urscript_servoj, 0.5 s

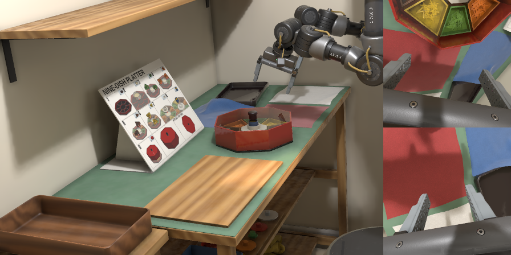R joints -12 1 -19 127 -9 -91 125, 374 -121 163, 37 17 -91, 92 -16 35, 58. L joints -7 -2 -22 121 -2 -92 -74, 396 85 161, 34 -22 -91, 93 -8 37, 110. Torso joints 940. Base. Camera 54 2078 695, 29 -90 -31, -96 -28 -10
servoj([-0.2027, 0.0255, -0.3399, 2.2125, -0.1489, -1.5922, 2.1779]) # right
rq_move(121) # right
servoj([-0.1263, -0.0359, -0.3903, 2.1177, -0.0381, -1.6014, -1.2932]) # left
rq_move(0) # left
set_torso([0.940])
set_base([0.000, 0.000, 0.0000])

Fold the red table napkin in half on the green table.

servoj([-0.2046, 0.0157, -0.3327, 2.2105, -0.1456, -1.5919, 2.1551]) # right
servoj([-0.1303, -0.0378, -0.3858, 2.1201, -0.0375, -1.6004, -1.2988]) # left
set_base([0.000, 0.000, -0.0613])
